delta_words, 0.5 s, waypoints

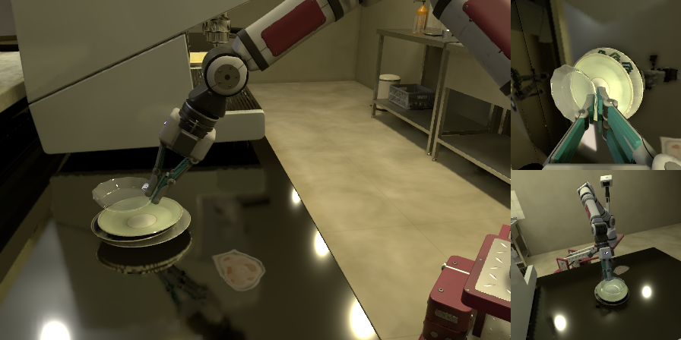R -179 327 694, -52 85 -3, 85 53 4, 3. Camera 416, 0 38 92, 100 0 0

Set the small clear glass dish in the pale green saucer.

R right 1 down 24 tipaway 1 close 3
